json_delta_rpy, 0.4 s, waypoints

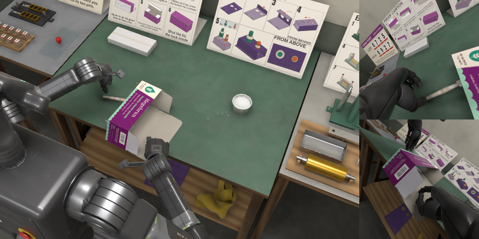R 368 -123 795, 16 15 -98, 89 41 21, 0, tips 32 78 95, 29 110 122, 5 40 64, -10 38 59, -22 37 54. L 532 149 870, 1 0 -100, -94 -34 -1, 26, tips 15 -26 124, 21 -67 126, 4 -67 125, -13 -68 122, -28 -70 109. Base. Camera -232 -492 1976, 54 24 -81, 42 -91 1

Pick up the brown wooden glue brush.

{"right": {"position": {"x": 0.0, "y": 0.0, "z": -1.1}, "rotation": {"roll": -0.2, "pitch": 0.3, "yaw": 0.0}, "thumb": {"thumb_x": 0.4, "thumb_y": 0.1, "thumb_z": 0.7}, "index": {"index_x": -0.2, "index_y": -1.7, "index_z": 0.8}, "middle": {"middle_x": 0.0, "middle_y": 0.0, "middle_z": -0.1}, "ring": {"ring_x": 0.1, "ring_y": 0.4, "ring_z": 0.4}, "little": {"little_x": 0.1, "little_y": 0.0, "little_z": -0.1}}, "left": {"position": {"x": 0.1, "y": 0.1, "z": 0.0}, "grip": 0.99, "thumb": {"thumb_x": -0.3, "thumb_y": 37.1, "thumb_z": -0.8}, "index": {"index_x": 2.7, "index_y": -38.4, "index_z": -1.6}, "middle": {"middle_x": 2.0, "middle_y": -36.6, "middle_z": 0.2}, "ring": {"ring_x": 3.3, "ring_y": 29.4, "ring_z": -47.7}, "little": {"little_x": 7.2, "little_y": 31.2, "little_z": -31.2}}, "base": {"forward": 0.0, "left": 0.1, "turn_left": 0.0}}
